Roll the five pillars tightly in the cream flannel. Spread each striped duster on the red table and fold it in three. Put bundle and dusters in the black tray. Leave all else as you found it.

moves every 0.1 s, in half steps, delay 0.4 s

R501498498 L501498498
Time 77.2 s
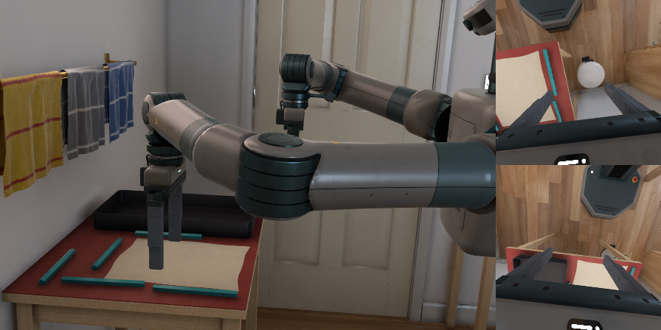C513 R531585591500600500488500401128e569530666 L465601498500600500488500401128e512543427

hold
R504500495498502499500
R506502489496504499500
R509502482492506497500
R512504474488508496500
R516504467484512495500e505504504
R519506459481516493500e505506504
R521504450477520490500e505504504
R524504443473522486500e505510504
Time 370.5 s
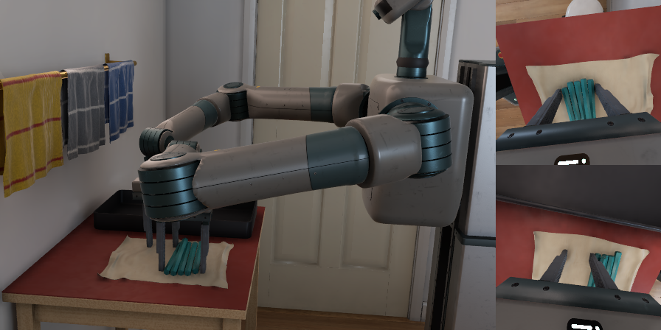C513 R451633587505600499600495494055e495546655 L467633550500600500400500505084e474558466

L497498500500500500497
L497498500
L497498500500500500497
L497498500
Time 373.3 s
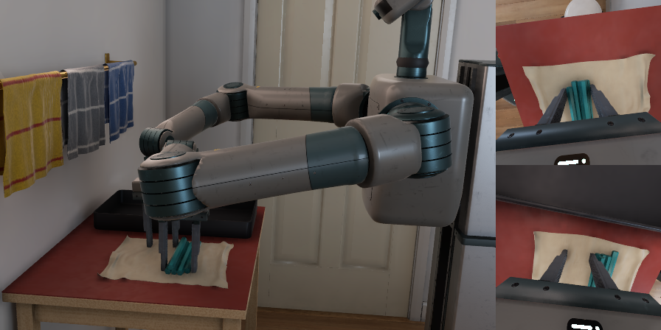C513 R451633587505600499600495494055e495546655 L466633550500600500400500505058e473558466

L497498500502502501497
L497498500
L497498500500500500500
L497498500
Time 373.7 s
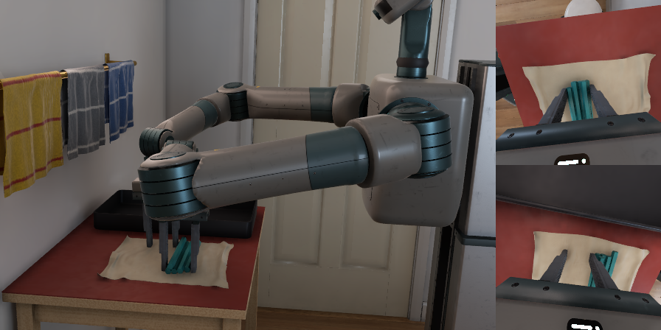C513 R451633587505600499600495494055e495546655 L465633550500600500400500506055e473558466

L497498500
L497498500
hold
hold
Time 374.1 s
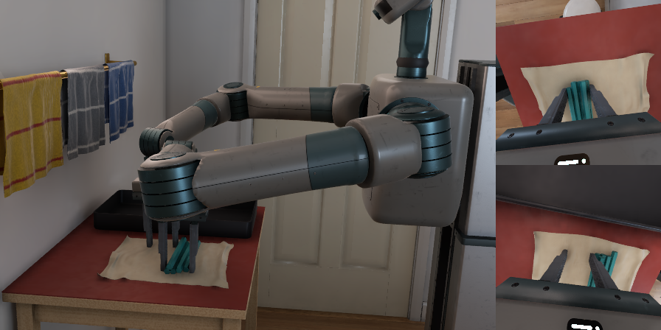C513 R451633587505600499600495494055e495546655 L465633550500600500400500507055e473558466

hold
hold
L497498500
hold
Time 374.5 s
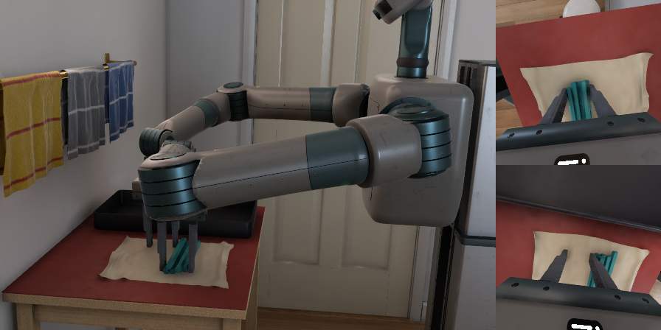C513 R451633587505600499600495494055e495546655 L464633550500600500400500507055e473558466

hold
hold
hold
hold
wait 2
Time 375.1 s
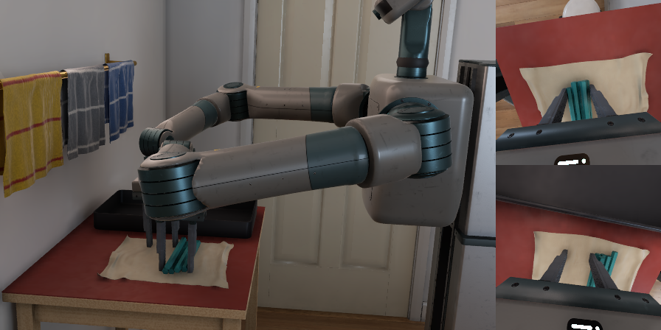C513 R451633587505600499600495494055e495546655 L464633551500600500400500507055e473558466

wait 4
L500498500500498500505
hold
hold
L503498500
L503498500500500500506
hold
hold
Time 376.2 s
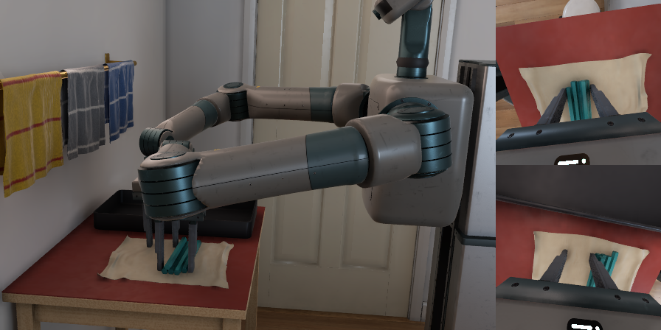C513 R451633587505600499600495494055e495546655 L464633551500600500400500507060e473558466

hold
hold
R500486500500500500497 L503490500
R500470500500500500494 L503478500
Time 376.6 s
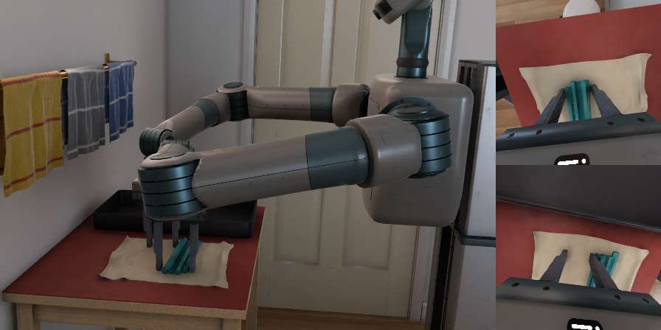C513 R451633587505600499600495494055e495546655 L464633551500600500400500507066e473558467

R500452500e498470499 L503464500
R508442499500500500495 L504456498500500500496
R528454496502502501500 L511458496
R551472494500502503495 L519466495500500500489
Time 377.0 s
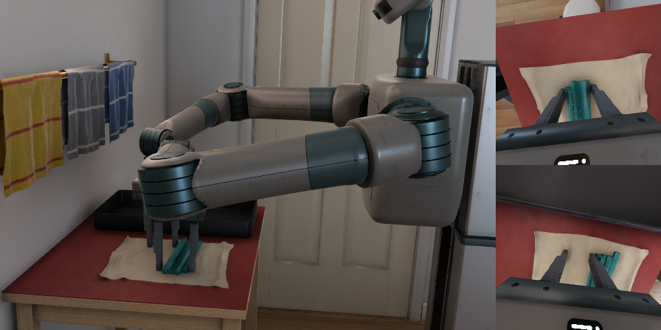C513 R451632587505600499600495494052e495546655 L464633551500600500400500507066e473558467

R566488493500502503500 L532478494499502502500
R575494492500504503495 L543488493500504500492
R579498490500504503500 L550494491
R580500488500504503495 L553498488500504500492
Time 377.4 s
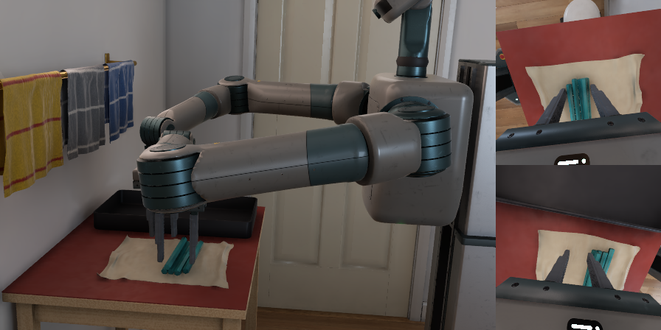C513 R452625587505600500600495493044e496541656 L464627550500600500400500507062e473555466

R580500488 L553500488
R579500490500504503495 L553500488500504500494
R579500490 L551504489
R579506490500504503496e505496506 L549512490500502500495
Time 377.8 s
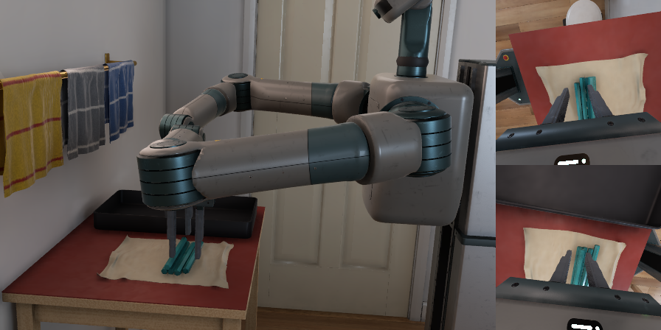C513 R463623585502600500600498491034e498539660 L470624549500600500400500508047e473553464

R572518492 L543522490e502512497
R563532493 L537530491e504518498
R549534495e500526500 L529528495
R538534494 L524526496
